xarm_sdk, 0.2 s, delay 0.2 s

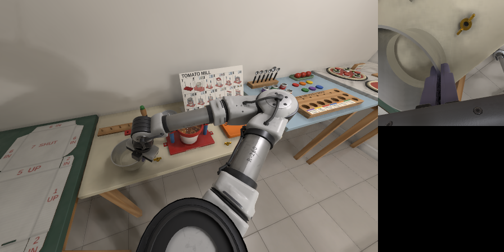R 525 221 76, 10 30 -95, -31 -90 -32, 3. Camera 251 4 567, 70 4 -71, 5 -100 0
arm.set_servo_cartesian([525.3, 220.8, 76.2, -161.6, 0.1, -19.3])
arm.set_gripper_position(21)

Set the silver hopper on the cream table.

arm.set_servo_cartesian([522.7, 222.2, 62.1, -161.0, -0.2, -18.7])
arm.set_gripper_position(0)
